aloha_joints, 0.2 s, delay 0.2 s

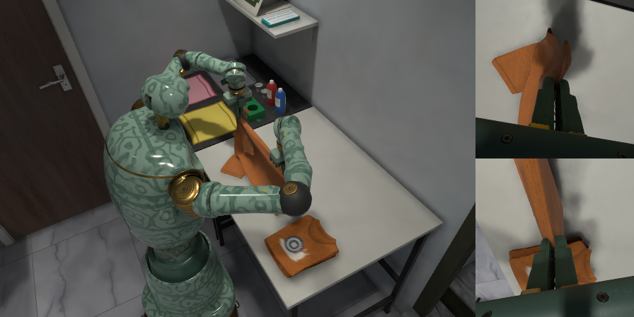R joints 122 47 -101 116 -108 106 -56, 446 -194 1009, 0 0 -100, 100 0 0, 4. L joints 113 46 -91 115 -117 116 120, 447 190 1010, -1 1 -100, 100 -1 -1, 4. Torso joints 262. Base. Camera -41 -961 1990, 26 66 -70, 89 -44 -8
[1.981, 0.806, -1.580, 2.003, -2.037, 2.029, 2.092, 0.04, 2.137, 0.818, -1.767, 2.021, -1.892, 1.856, -0.982, 0.03, 0.262, 0.000, 0.000, 0.000]

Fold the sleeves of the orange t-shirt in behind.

[1.932, 0.773, -1.606, 1.917, -2.070, 1.978, 2.060, 0.02, 2.082, 0.785, -1.791, 1.936, -1.922, 1.807, -1.012, 0.02, 0.262, 0.000, 0.000, 0.000]
